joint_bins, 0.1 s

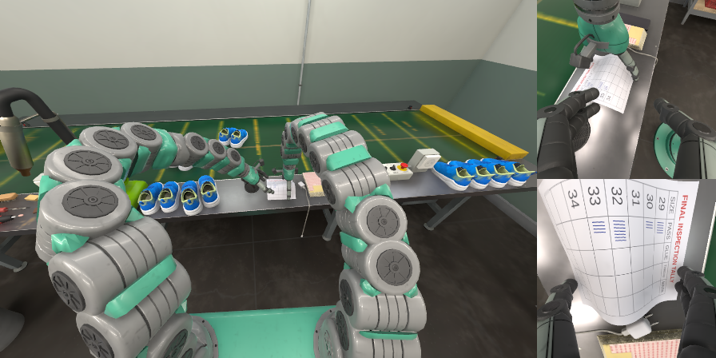R joints 4 17 -10 18 15 19 4, 698 -135 793, 0 0 -100, 100 -1 0, 126, tips 0 -77 144, 12 76 145, -12 76 145. L joints -25 8 29 26 -18 10 20, 615 -28 905, 20 -63 -75, -95 -30 0, 75, tips 0 47 146, 12 -45 146, -12 -45 146. Camera 32 -4 1496, 72 -3 -69, -5 -100 0

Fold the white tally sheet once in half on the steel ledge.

128 128 128 128 128 128 128 239 128 130 129 128 126 129 128 126 129 128 128 128 128 128 128 128 152 128 128 128 128 128 128 128 128 128
